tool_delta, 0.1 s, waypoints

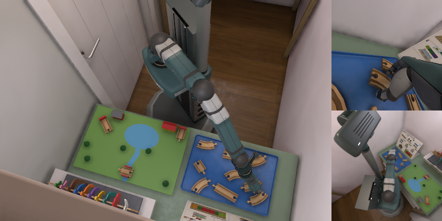R 293 1510 216, 9 100 5, 44 1 -90, 32, tips 16 14 124, 15 79 125, 6 44 74. Base. Camera 2308, -9 92 39, 100 9 0

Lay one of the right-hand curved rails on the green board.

R500499500501500500499t500500501i500500500m500500500 B500500499
